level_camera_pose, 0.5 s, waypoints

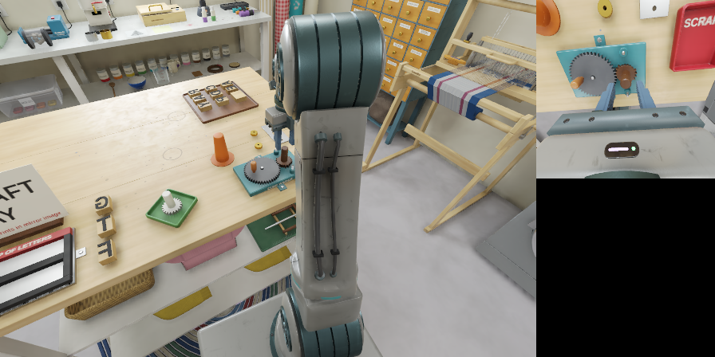R 49 467 585, 0 100 0, 88 0 48, 38. Base. Head -23 47. Camera 568, 0 73 68, 100 0 0
R512617396500600500588500548038 B500500500 E500500

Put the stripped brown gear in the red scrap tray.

R512625396500600500588500548038 E500499
